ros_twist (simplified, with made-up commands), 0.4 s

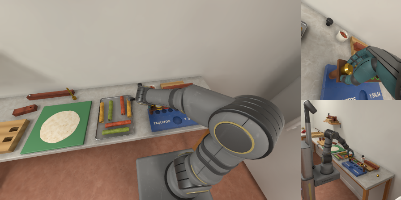R 414 68 106, 0 0 -100, 84 -55 0, 34, tips 12 16 104, 18 62 105, 3 62 105. Base. Head -10 50. Camera 15 145 630, 63 -11 -77, -17 -99 0

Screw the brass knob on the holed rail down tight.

twist: {linear: {x: -0.003, y: 0.000, z: 0.001}, angular: {x: 0.01, y: 0.01, z: 1.87}}
gripper: {position: 0.034}
thumb: {thumb_x: 0.000, thumb_y: 0.000, thumb_z: 0.000}
index: {index_x: 0.000, index_y: 0.000, index_z: 0.000}
middle: {middle_x: 0.000, middle_y: 0.000, middle_z: 0.000}
cmd_vel: {linear: {x: 0.000, y: 0.000}, angular: {z: 0.000}}
head: {pan: 0.00, tilt: 0.00}
